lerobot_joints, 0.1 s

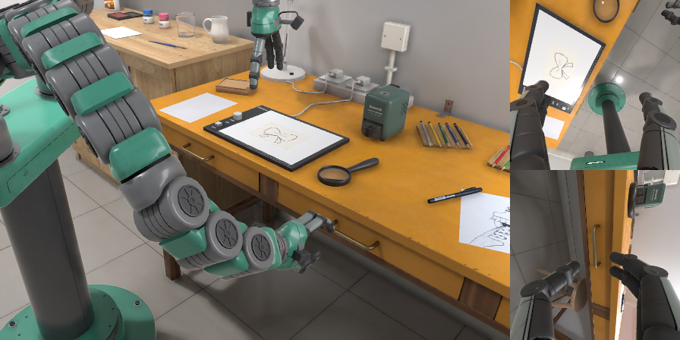R joints -12 24 31 17 56 21 -140, 773 -218 75, 55 73 -40, 24 33 91, 42, tips 0 -30 146, 12 29 147, -12 29 147. L joints -15 11 0 18 0 25 92, 627 60 329, 0 0 -100, -23 -97 0, 126, tips 0 75 145, 12 -74 147, -12 -74 147. Camera 741 -971 665, -11 86 -50, 99 13 0
{"right_j1.pos": -11.8, "right_j2.pos": 23.7, "right_j3.pos": 31.0, "right_j4.pos": 16.6, "right_j5.pos": 55.6, "right_j6.pos": 21.4, "right_j7.pos": -140.2, "right_grip.pos": 33, "right_thumb_x.pos": 0.0, "right_thumb_y.pos": -30.3, "right_thumb_z.pos": 145.5, "right_index_x.pos": 11.5, "right_index_y.pos": 29.0, "right_index_z.pos": 146.9, "right_middle_x.pos": -11.5, "right_middle_y.pos": 29.0, "right_middle_z.pos": 146.9, "left_j1.pos": -14.8, "left_j2.pos": 10.9, "left_j3.pos": -0.2, "left_j4.pos": 17.9, "left_j5.pos": 0.2, "left_j6.pos": 25.3, "left_j7.pos": 91.8, "left_grip.pos": 100, "left_thumb_x.pos": 0.0, "left_thumb_y.pos": 75.2, "left_thumb_z.pos": 145.4, "left_index_x.pos": 11.5, "left_index_y.pos": -74.1, "left_index_z.pos": 146.5, "left_middle_x.pos": -11.5, "left_middle_y.pos": -74.1, "left_middle_z.pos": 146.5}

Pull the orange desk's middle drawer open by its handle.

{"right_j1.pos": -13.0, "right_j2.pos": 26.8, "right_j3.pos": 29.1, "right_j4.pos": 15.7, "right_j5.pos": 69.8, "right_j6.pos": 24.3, "right_j7.pos": -145.3, "right_grip.pos": 34, "right_thumb_x.pos": 0.0, "right_thumb_y.pos": -30.4, "right_thumb_z.pos": 145.5, "right_index_x.pos": 11.5, "right_index_y.pos": 29.4, "right_index_z.pos": 147.0, "right_middle_x.pos": -11.5, "right_middle_y.pos": 29.4, "right_middle_z.pos": 147.0, "left_j1.pos": -14.7, "left_j2.pos": 10.9, "left_j3.pos": -0.1, "left_j4.pos": 17.9, "left_j5.pos": 0.2, "left_j6.pos": 25.3, "left_j7.pos": 91.8, "left_grip.pos": 100, "left_thumb_x.pos": 0.0, "left_thumb_y.pos": 75.2, "left_thumb_z.pos": 145.4, "left_index_x.pos": 11.5, "left_index_y.pos": -74.1, "left_index_z.pos": 146.5, "left_middle_x.pos": -11.5, "left_middle_y.pos": -74.1, "left_middle_z.pos": 146.5}
